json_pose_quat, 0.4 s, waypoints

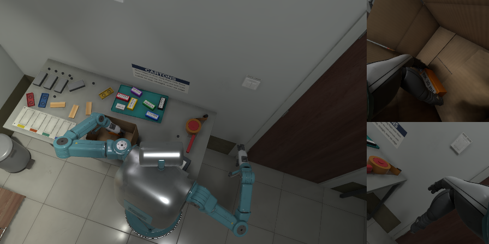R 460 -329 192, 31 14 -94, 85 39 34, 96, tips 15 -12 123, 21 106 124, 4 106 126. L 224 444 32, 9 19 -98, -29 95 15, 86, tips 15 4 125, 21 -97 126, 4 -98 125. Base. Camera -189 -176 1758, 38 14 -91, 51 -86 8
{"right": {"position": [0.460, -0.329, 0.192], "rotation": [0.093, 0.532, 0.829, 0.146], "gripper": 0.096, "thumb": [0.015, -0.012, 0.123], "index": [0.021, 0.106, 0.124], "middle": [0.004, 0.106, 0.126]}, "left": {"position": [0.224, 0.444, 0.032], "rotation": [0.057, -0.141, 0.985, 0.086], "gripper": 0.086, "thumb": [0.015, 0.004, 0.125], "index": [0.021, -0.097, 0.126], "middle": [0.004, -0.098, 0.125]}, "base": [0.000, 0.000, 0.000]}

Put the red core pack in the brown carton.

{"right": {"position": [0.460, -0.330, 0.192], "rotation": [0.091, 0.530, 0.830, 0.149], "thumb": [0.015, -0.013, 0.124], "index": [0.021, 0.105, 0.124], "middle": [0.005, 0.106, 0.126]}, "left": {"position": [0.224, 0.444, 0.104], "gripper": 0.067, "thumb": [0.015, -0.008, 0.125], "index": [0.021, -0.086, 0.126], "middle": [0.004, -0.086, 0.125]}, "base": [0.000, 0.001, 0.000]}
